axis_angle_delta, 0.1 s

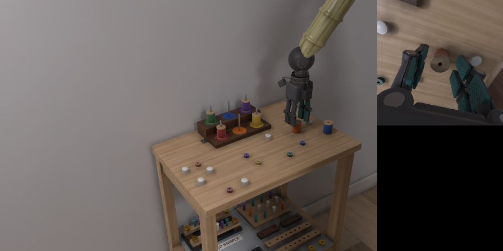R 662 -170 60, 0 0 -100, -23 -97 0, 50. Base. Camera -37 897 776, 68 -54 -50, -66 -75 -8

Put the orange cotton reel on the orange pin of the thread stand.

position: 0.0 0.0 -0.5; rotation: -0.75 0.66 0.09 0.1
base: 0.0 0.0 0.0
